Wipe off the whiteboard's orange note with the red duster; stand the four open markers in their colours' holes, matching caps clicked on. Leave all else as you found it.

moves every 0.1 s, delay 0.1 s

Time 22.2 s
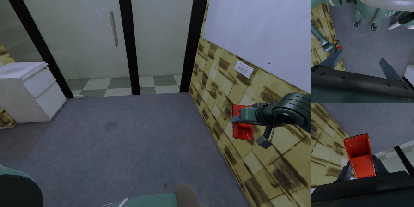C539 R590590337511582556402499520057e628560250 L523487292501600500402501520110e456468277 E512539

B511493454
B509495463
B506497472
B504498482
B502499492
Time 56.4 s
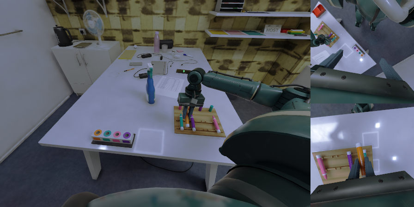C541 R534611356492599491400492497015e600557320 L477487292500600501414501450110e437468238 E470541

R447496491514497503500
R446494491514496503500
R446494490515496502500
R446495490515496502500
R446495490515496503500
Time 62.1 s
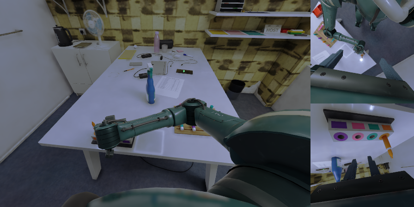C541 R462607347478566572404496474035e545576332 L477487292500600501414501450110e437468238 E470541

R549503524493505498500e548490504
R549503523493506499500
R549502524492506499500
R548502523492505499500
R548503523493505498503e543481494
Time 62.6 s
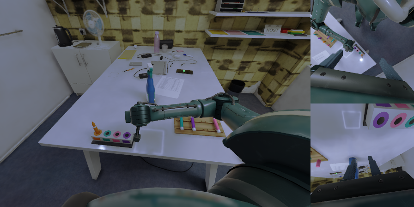C541 R486608359485575564402495483035e571570332 L477487292500600501414501450110e437468238 E470541

R548503523493505498500
R548502524493506499500
R549502524493506499500
R549502523493505498500
R548503522493505498500
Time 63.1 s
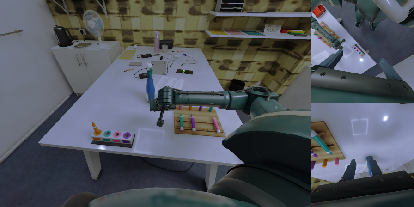C541 R512609371493583555400496494038e591560326 L477487292500600501414501450110e437468238 E470541

R548503523493505499500
R548502523493505499503
R548502522492505498500
R549502522492506498500
R549502522493506499500
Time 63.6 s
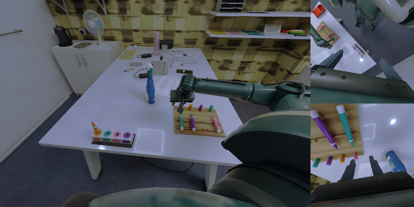C541 R538610384499590543400498503041e602552319 L477487292500600501414501450110e437468238 E470541

R546505522493505499500
R536518518495504499500
R524530513497502499500
R512524506498501499500
hold
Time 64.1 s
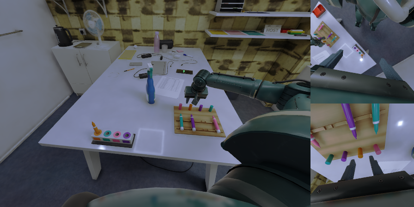C541 R557619393503594534401500511041e602553318 L477487292500600501414501450110e437468237 E470541

hold
hold
R500512504500500500495e496501504
R500524507
R500526507
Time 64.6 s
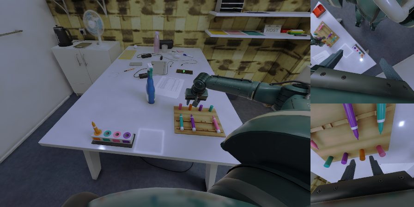C541 R557623394504594534401500511036e601554320 L477487292500600501414501450110e437468238 E470541

R501522506
R501512504
R500504501
hold
R500500500500500500464
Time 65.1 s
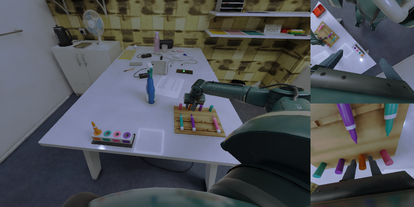C541 R558630397504594534401500511036e599556321 L477487292500600501414501450110e437468238 E470541

R500500500
hold
hold
hold
hold
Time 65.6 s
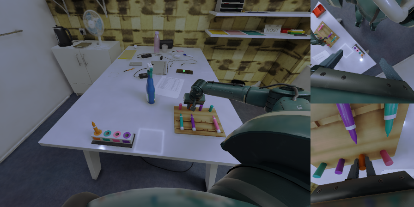C541 R557630396504594534401500511018e599556321 L477487292500600501414501450110e437468238 E470541

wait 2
R500483500
R500465500
R497452499
R491450497500499500500
R476459491500497500500
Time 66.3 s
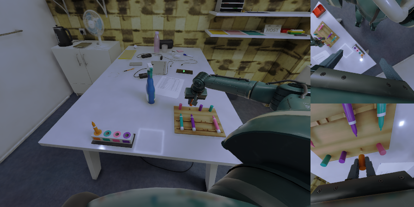C541 R556615396503594534401500511018e601551320 L477487292500600501414501450110e437468238 E470541

R461474483500495500500
R452485479500494500500
R449490479500494500500
R448493478500493500500e479506515
R448493478500493500500
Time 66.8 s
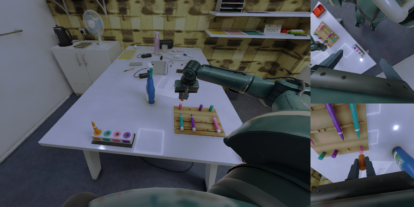C541 R534603386500594534400500501018e594553325 L477487292500600501414501450110e437468238 E470541

R449493478500493500500
R448494477500493500500
R448493478500493501500
R448493478500494501500
R448493477500494500500e461504515
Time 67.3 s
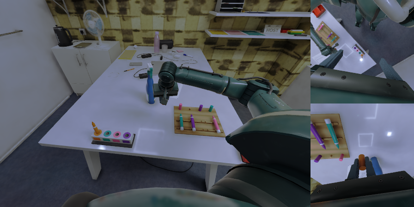C541 R506600374496594534401500488018e577558333 L477487292500600501414501450110e437468238 E470541

R448493477500493500500
R449493478500493500500
R449493478500493500500
R449493478500493501500
R449493478500493501500
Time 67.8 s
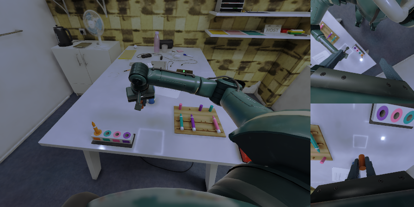C541 R478596362492594533403500475018e554560339 L477487292500600501414501450110e437468238 E470541

R449493477500493500500e453495501
R449493477500493500500
R449493479500494500500
R448494480500495501500
R447495484500496501500
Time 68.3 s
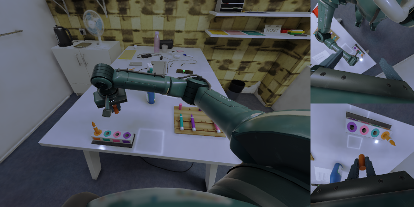C541 R451592350488594532407500464018e527557336 L477487292500600501414501450110e437468238 E470541

R448499488500497500500
R458508492
R471516496
R486514499
hold
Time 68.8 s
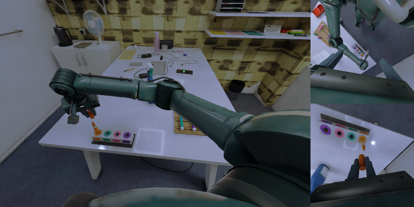C541 R429596345487594531408500461018e510557329 L477487292500600501414501450110e437468238 E470541

R500500501
hold
hold
hold
R500509499e503500501
R499518497499500501500e502505500
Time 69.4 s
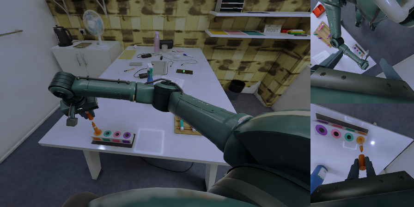C541 R429597345487594531408500461018e510557329 L477487292500600501414501450110e437468238 E470541

R500522498e502511498
R500522499
R500521500
R500520499
R500519499
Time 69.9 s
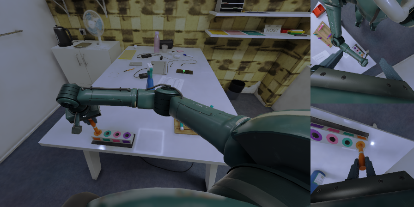C541 R428608344486594531408499461018e511562328 L477487292500600501414501450110e437468238 E470541

R500522499
R500524500
R501522500
R501508500
R501495500
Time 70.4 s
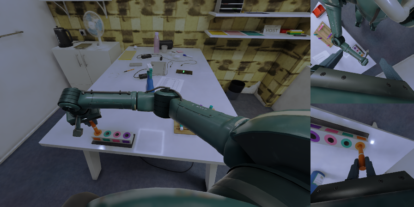C541 R428608345485593533408499461018e510563328 L477487292500600501414501450110e437468238 E470541

R501492500
R501492499
hold
R500499500
R500500500
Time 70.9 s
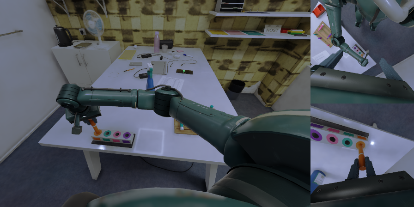C541 R428606344486594531408499461018e511562328 L477487292500600501414501450110e437468238 E470541

R500503500
R500506499500500500516
R500506499
hold
hold
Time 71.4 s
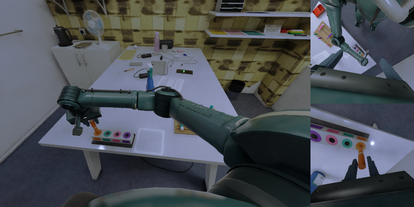C541 R428608344486594531408499461034e511563328 L477487292500600501414501450110e437468238 E470541

hold
hold
hold
hold
hold
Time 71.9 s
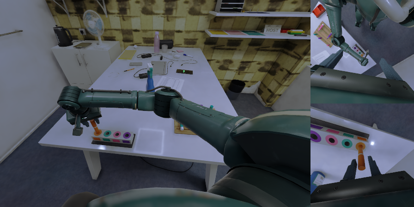C541 R428608344486594531408499461034e511563328 L477487292500600501414501450110e437468238 E470541

hold
hold
hold
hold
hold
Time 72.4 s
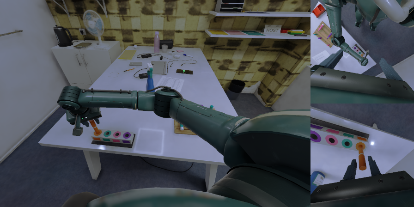C541 R428608344486594531408499461034e511563328 L477487292500600501414501450110e437468238 E470541

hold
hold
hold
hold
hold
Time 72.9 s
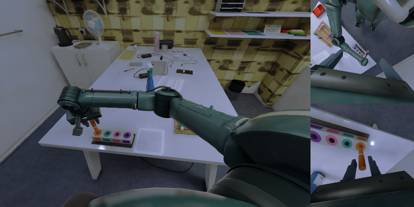C541 R428608344486594531408499461034e511563328 L477487292500600501414501450110e437468238 E470541

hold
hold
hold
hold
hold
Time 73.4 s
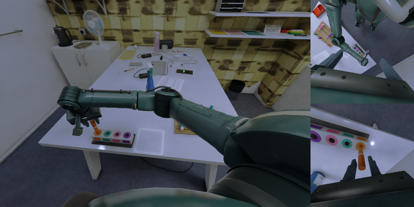C541 R428608344486594531408499461034e511563328 L477487292500600501414501450110e437468238 E470541

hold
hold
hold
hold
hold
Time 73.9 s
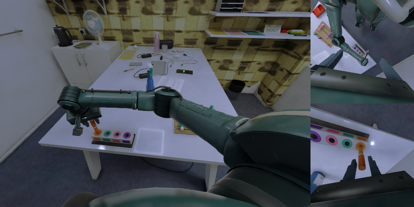C541 R428608344486594531408499461034e511563328 L477487292500600501414501450110e437468238 E470541

R505478495e503489506
R513460491498501499500e509481511
R530470499494503499500
R546492509490505498500
R554506515488507498500
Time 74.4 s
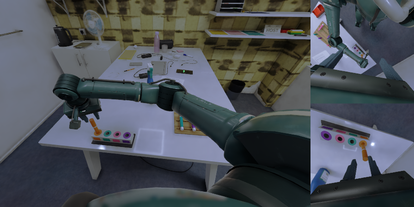C541 R438597343488596526407498464034e520559334 L477487292500600501414501450110e437468238 E470541

R554509516487507498503
R553510516487507498500
R553510516488507497500
R554510516488507497500
R554510516488506497500e543500502
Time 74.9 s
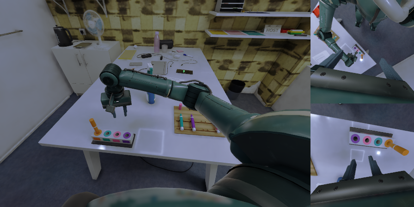C541 R466601351493600505403494477037e544564337 L477487292500600501414501450110e437468238 E470541

R552509516488506498500e541498500
R552509516488507498503
R553509516487507498500
R552509515488507498500
R553508516488507497500
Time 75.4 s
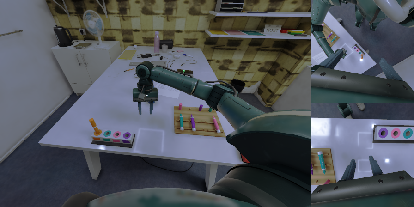C541 R495606360495598482401493490040e565564336 L477487292500600501414501450110e437468238 E470541

R553508516488506497500
R552508515488506498500
R551508515488507498500
R552508516488507497500
R551510515488506497500
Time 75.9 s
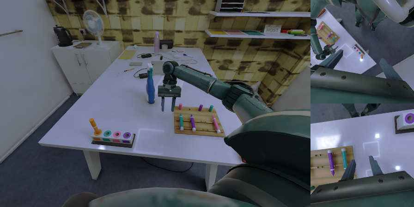C541 R523610369495592462400496504040e575563333 L477487292500600501414501450110e437468238 E470541

R541520511490505498500
R528530506494504499500
R514523502497502499500
R505509500
hold
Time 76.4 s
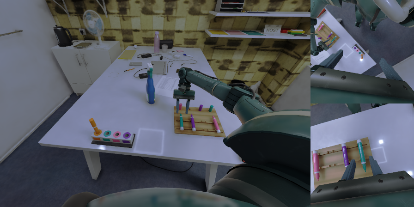C541 R539620373494586450401499511040e574565333 L477487292500600501414501450110e437468237 E470541

R500500500
R500502499500500499494
R499513491
R497525482
R498528481
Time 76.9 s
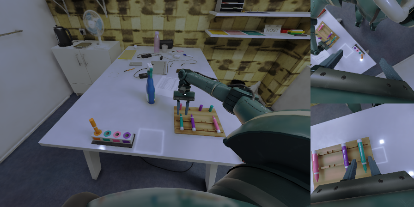C541 R539624370495586450401501511034e576567331 L477487292500600501414501450110e437468238 E470541

R498523485500500501500e509506493
R499513492
hold
hold
R500500500500500500466
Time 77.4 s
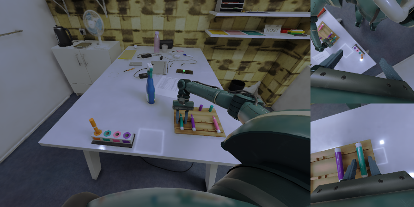C541 R538632365494586450401500511034e578569329 L477487292500600501414501450110e437468238 E470541

hold
hold
hold
hold
hold
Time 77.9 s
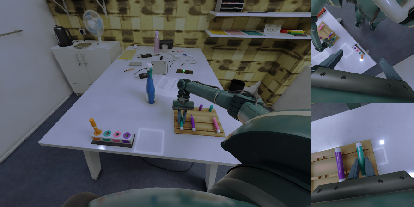C541 R538632365494586450401500511015e578569329 L477487292500600501414501450110e437468238 E470541

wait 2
R500481501502499500500
R499463501505499501500
R491457499510498502500
R481462495514496502500
R470474491516496502500
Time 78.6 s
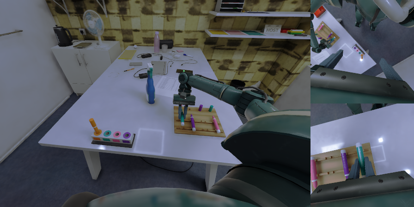C541 R535618365494591460400497508015e586563328 L477487292500600501414501450110e437468238 E470541

R462486489517496503500
R457493487517495503500
R455495486517495503500
R455495486517495503500
R456495486518495504500e486504506
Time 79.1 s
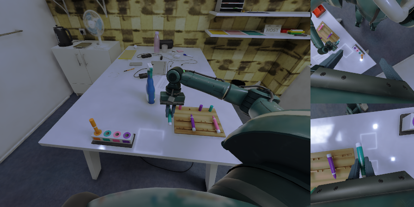C541 R514611358493599490400492498015e583564329 L477487292500600501414501450110e437468238 E470541

R456495486518496504500
R456494486518496503500
R455493486518495503500
R455493486517495503500
R456493486517495503500
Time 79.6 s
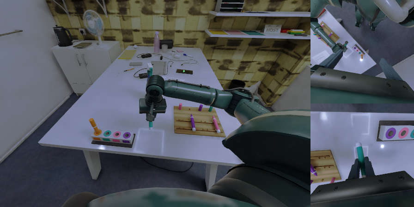C541 R488608349486596525402489485015e569569333 L477487292500600501414501450110e437468238 E470541

R456493486518495503500
R456492485518495503500
R455492485518496503500e456504502
R455492485518496503500
R455492485518495503500
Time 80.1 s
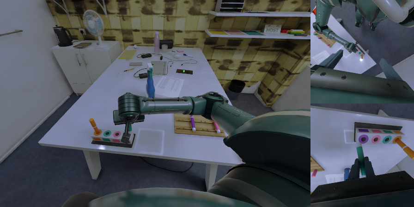C541 R466605342479583551404491475015e546573334 L477487292500600501414501450110e437468238 E470541

R455491484518495503500
R456491485518495503500e455499493
R460494491518495503500e462496493
R466497500517495503500
R480503514514496502500
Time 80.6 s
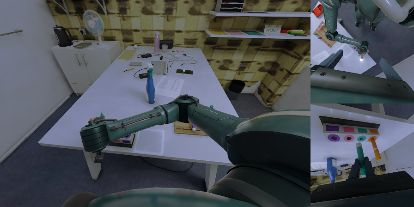C541 R443601336470561573407497464015e525572330 L477487292500600501414501450110e437468238 E470541

R494510525510497501500
R500513521506498501500
R501513510
R501509503
hold
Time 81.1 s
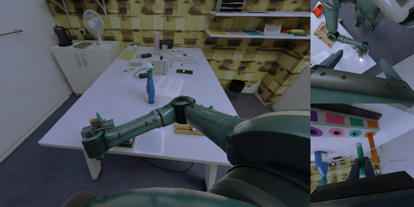C541 R440606344466550580408500461015e527574330 L477487292500600501414501450110e437468238 E470541

hold
hold
R500509500
R501517501e501504498
R501517501
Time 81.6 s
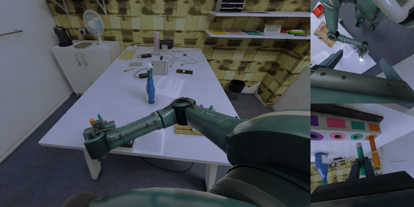C541 R440610344466550580408500461015e528575329 L477487292500600501414501450110e437468238 E470541

R500512500499500500500
R500513499
R500517500
R500520500
R500521499
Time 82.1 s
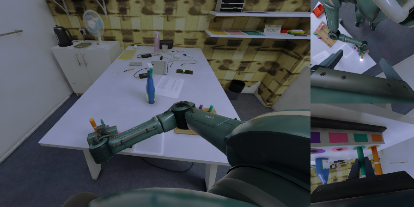C541 R440619345466551579408500461015e528578327 L477487292500600501414501450110e437468238 E470541

R500513500
hold
hold
hold
hold
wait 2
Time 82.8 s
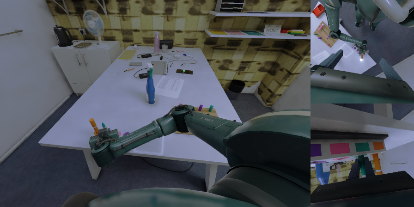C541 R440622345466551579408500461015e528580326 L477487292500600501414501450110e437468238 E470541

R500500500500500500517
hold
hold
hold
hold
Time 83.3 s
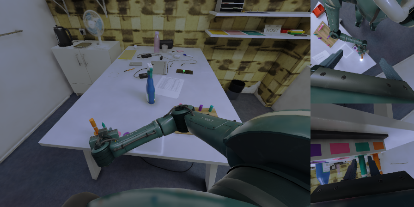C541 R440622345466551579408500461032e528580326 L477487292500600501414501450110e437468238 E470541

hold
hold
hold
hold
R507485484e501496503
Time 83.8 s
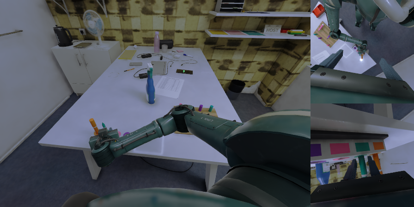C541 R440622345466551579408500461032e528580326 L477487292500600501414501450110e437468238 E470541

R515470471499501500500e502493505
R523464475496503499500e507491508
R530466488494505499500
R540479503493505499500
R548492514493505499500e544493511
